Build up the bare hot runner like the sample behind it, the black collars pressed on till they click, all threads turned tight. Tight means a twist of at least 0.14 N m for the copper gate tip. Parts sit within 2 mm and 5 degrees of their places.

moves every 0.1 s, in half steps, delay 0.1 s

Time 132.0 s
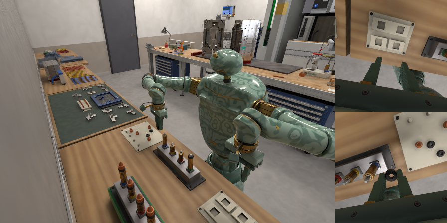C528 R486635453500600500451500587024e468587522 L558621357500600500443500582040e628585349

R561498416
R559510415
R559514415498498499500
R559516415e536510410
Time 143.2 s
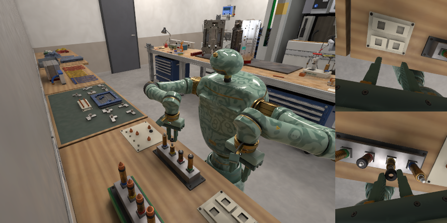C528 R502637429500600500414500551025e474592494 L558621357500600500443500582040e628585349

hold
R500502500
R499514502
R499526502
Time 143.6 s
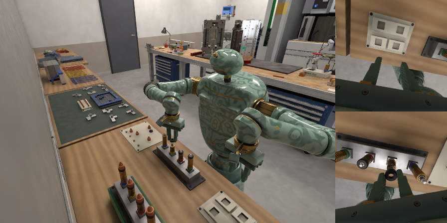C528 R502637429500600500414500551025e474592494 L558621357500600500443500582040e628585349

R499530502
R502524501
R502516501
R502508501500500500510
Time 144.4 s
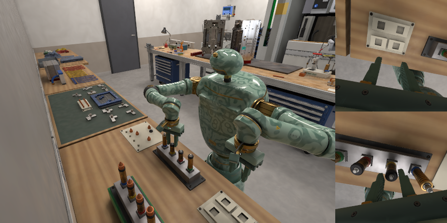C528 R502644429500600500414500551031e474597494 L558621357500600500443500582040e628585349

R502482501
R499488502
hold
R500498500
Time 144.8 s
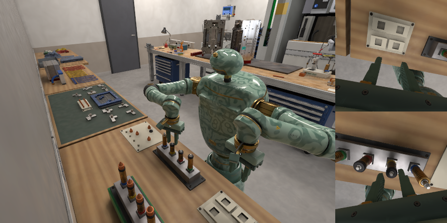C528 R502641429500600500414500551031e474595494 L558621357500600500443500582040e628585349

R502500501500500500483
hold
hold
hold
hold
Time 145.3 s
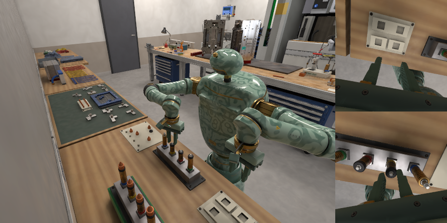C528 R502641429500600500414500551014e474595494 L558621357500600500443500582040e628585349

hold
R500500500
R500512500
R502524501e498524499
R502528501e499530497
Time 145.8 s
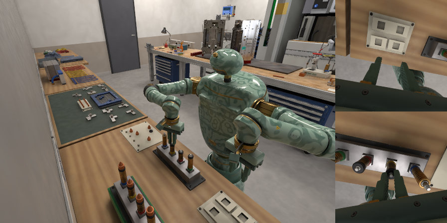C528 R502643429500600500414500551014e474596494 L558621357500600500443500582040e628585349

R502532501
R502534501
hold
hold
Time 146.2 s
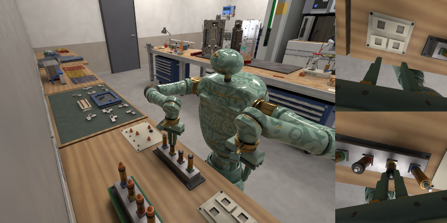C528 R502643429499600499414500551014e473598494 L558621357500600500443500582040e628585349

hold
R501514503
R501490503501500498527
R497454508
R494422520
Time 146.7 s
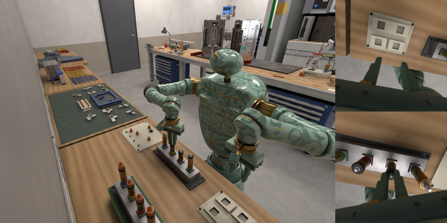C528 R502641429500600500414500551038e473594495 L558622357500600500443500582040e628585349

R477442550499498502500e487464547
R462480579500496500500
R452510591501496498500
R452520593501496498500
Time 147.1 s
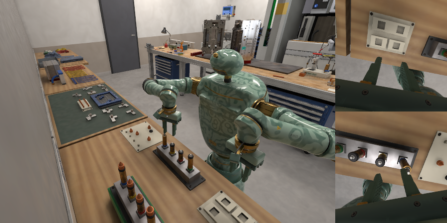C528 R498632438499600499413500550041e471589504 L558621357500600500443500582040e628585349

R457532590502496501500e485536599
R458544585e493546595
R457552582502498501500e500548595
R457554582500496500500e509546596
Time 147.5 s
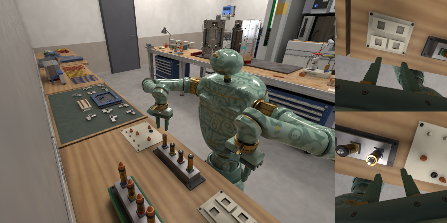C528 R488638458500600499412500547041e467596526 L558621357500600500443500582040e628585349

R460554582e515544593
R460554582503498499500
R460554582503498499500
R460554579500496500500
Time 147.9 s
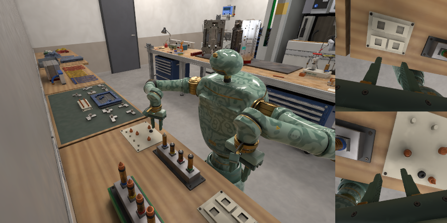C528 R479650475500600500411500546041e471606546 L558621357500600500443500582040e628585349

R460554579
R461552577
R469542562502498501500
R480528542
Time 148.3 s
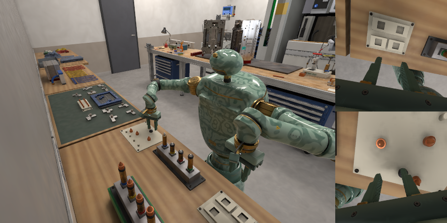C528 R471662493500600500410501544041e479610564 L558621357500600500443500582040e628585349

R490514522
hold
hold
hold
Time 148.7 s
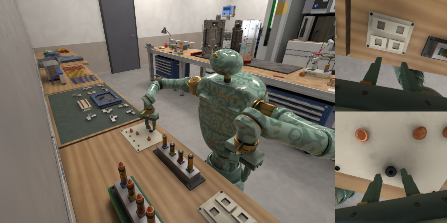C528 R468666499500600500410500543041e482610569 L558621357500600500443500582040e628585349

R500506500
R500512500
R500516500
R503516499
R503510499
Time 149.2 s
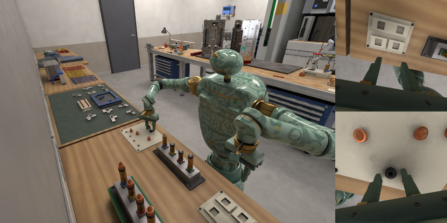C528 R468668498500600500410500543041e482611569 L558621357500600500443500582040e628585349

R500506500
hold
hold
R502500501499500502460
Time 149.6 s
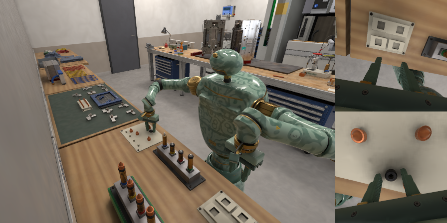C528 R468670498500600500410500543041e482611569 L558621357500600500443500582040e628585349

hold
hold
R500498500
hold
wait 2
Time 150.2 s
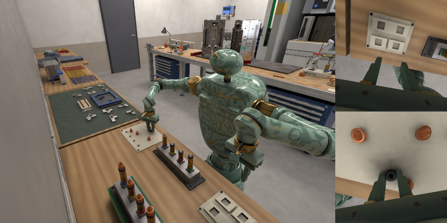C528 R468670498499600500410500543024e482611569 L558621357500600500443500582040e628585349

R509486484
R518470464
R527452443
R533438428
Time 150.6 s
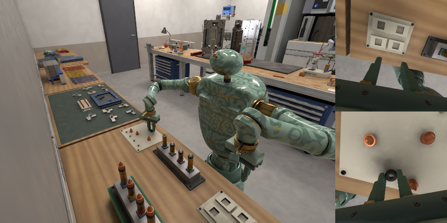C528 R470666493499600500410499543024e480611566 L558621357500600500443500582040e628585349

R538432421
R540432418
R539434420
R537434419
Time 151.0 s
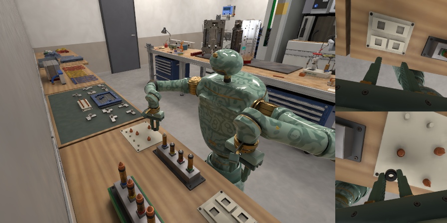C528 R478651476499600500410499543024e472608549 L558621357500600500443500582040e628585349

R537434419
R540436418
R542440415e499452400
R541448416e506462404
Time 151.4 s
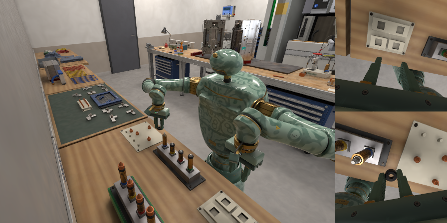C528 R486638458499600500410499543024e467597528 L558621357500600500443500582040e628585349

R535466429
R525482447498498499500
R512492472
hold
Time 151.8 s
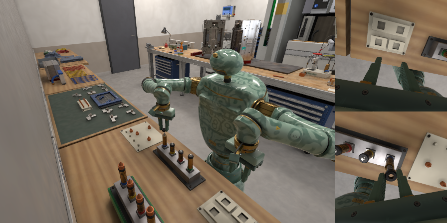C528 R492631443500600500409500542024e469590511 L558622357500600500443500582040e628585349

R502498501500500500500
hold
hold
R499514502
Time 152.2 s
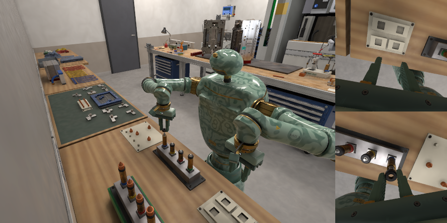C528 R492631443500600500409500542024e469590510 L558621357500600500443500582040e628585349

R499528502
R501530503
R502524501
R502516501
